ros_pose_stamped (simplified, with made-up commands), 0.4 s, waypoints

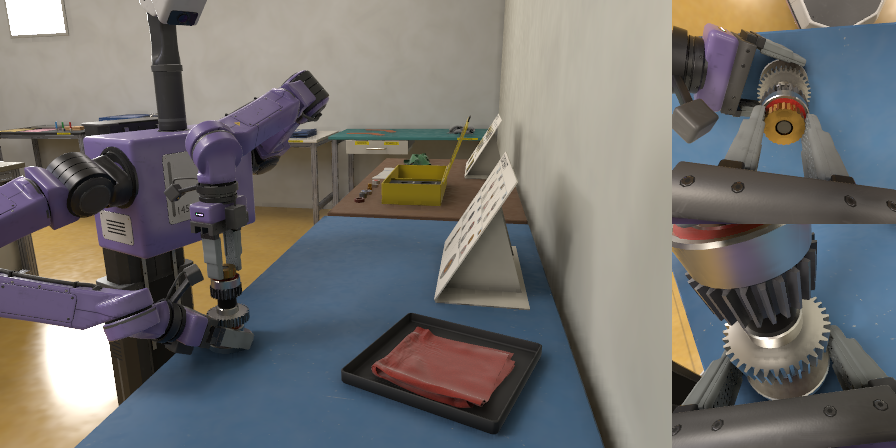R 363 -174 21, 11 86 -50, 99 -12 1, 83. L 364 -173 148, 0 0 -100, -9 100 0, 39. Base. Camera 1025 -782 466, -55 79 -27, 83 56 -2
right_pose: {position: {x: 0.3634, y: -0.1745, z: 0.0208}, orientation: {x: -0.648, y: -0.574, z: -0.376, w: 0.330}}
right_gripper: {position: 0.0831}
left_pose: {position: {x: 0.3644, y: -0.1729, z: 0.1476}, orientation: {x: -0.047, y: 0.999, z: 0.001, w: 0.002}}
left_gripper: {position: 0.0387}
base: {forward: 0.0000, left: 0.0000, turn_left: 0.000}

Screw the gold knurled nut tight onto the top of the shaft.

right_pose: {position: {x: 0.3628, y: -0.1741, z: 0.0207}, orientation: {x: -0.648, y: -0.575, z: -0.375, w: 0.330}}
right_gripper: {position: 0.0730}
left_pose: {position: {x: 0.3648, y: -0.1723, z: 0.1474}, orientation: {x: 0.427, y: 0.904, z: 0.002, w: -0.001}}
left_gripper: {position: 0.0287}
base: {forward: -0.0001, left: 0.0000, turn_left: 0.000}
